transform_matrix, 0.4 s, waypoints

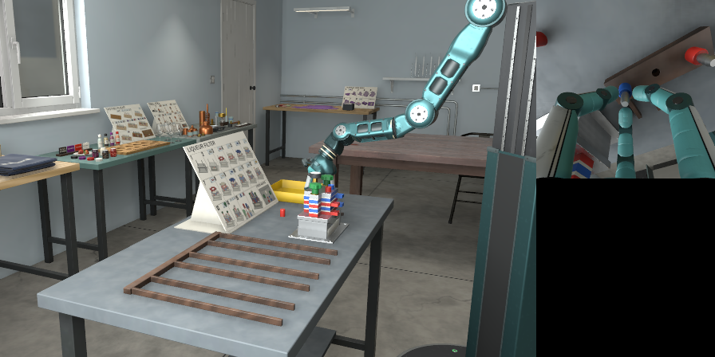R 452 -282 854, 0 0 -100, -99 13 0, 23, tips 0 -19 153, 17 10 153, -19 11 152. Base. Camera 1077 1317 1316, -25 -94 -22, -97 26 1
matrix: -0.133 -0.991 0.004 0.452 -0.991 0.133 -0.001 -0.282 0.000 -0.004 -1.000 0.854; gripper: 0.023; thumb: 0.000 -0.019 0.153; index: 0.017 0.010 0.153; middle: -0.019 0.011 0.152
base: 0.000 0.000 0.000

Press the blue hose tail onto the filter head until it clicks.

matrix: -0.133 -0.991 0.003 0.452 -0.991 0.133 -0.001 -0.282 0.000 -0.003 -1.000 0.854; gripper: 0.009; thumb: 0.000 -0.011 0.153; index: 0.009 0.005 0.153; middle: -0.013 0.008 0.152
